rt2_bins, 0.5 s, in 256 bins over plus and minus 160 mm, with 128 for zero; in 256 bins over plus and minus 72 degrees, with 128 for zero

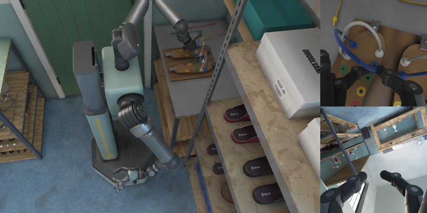R -78 -311 483, -99 9 -7, -11 -95 30, 22, tips 0 -21 145, 23 103 129, 0 19 147, -23 103 129. L 554 325 865, 52 23 -82, 27 -96 -10, 6, tips 0 13 144, 23 -84 143, 0 -11 146, -23 -77 145. Base. Camera 48 -843 2089, 13 52 -84, 98 -18 4

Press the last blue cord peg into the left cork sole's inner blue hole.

0 128 128 128 128 128 128 210 128 128 128 128 128 128 128 128 128 128 128 128 129 128 123 130 129 127 255 128 126 127 128 128 128 128 132 123 128 128 128 128 128 128
